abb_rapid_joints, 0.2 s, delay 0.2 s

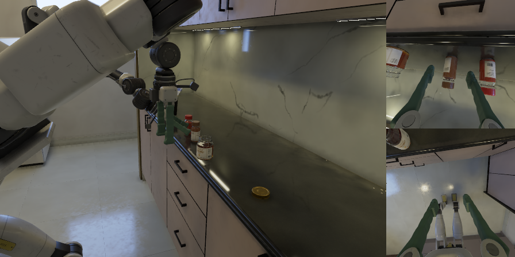R joints 159 16 -102 111 -75 31 4, 481 -87 186, 0 0 -100, 4 -100 0, 67. L joints -46 120 62 120 -22 -37 113, 691 295 69, 79 -22 -57, 26 96 0, 88. Torso joints 352. Camera 263 -874 477, 35 88 -31, 93 -36 3
T_ROB_R: MoveAbsJ [158.6,15.5,-101.8,111.3,-75.2,30.9,4.0], vmax, fine, tool0;
T_ROB_R: g_MoveTo 67.3;
T_ROB_L: MoveAbsJ [-46.3,119.9,61.9,120.4,-21.8,-37.3,113.5], vmax, fine, tool0;
T_ROB_L: g_MoveTo 87.7;
Set_torso [351.9];

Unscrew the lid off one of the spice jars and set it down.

T_ROB_R: MoveAbsJ [158.6,15.5,-101.7,111.4,-75.2,30.9,4.0], vmax, fine, tool0;
T_ROB_L: MoveAbsJ [-49.8,125.5,61.2,112.3,-17.1,-35.3,111.7], vmax, fine, tool0;
T_ROB_L: g_MoveTo 62.7;
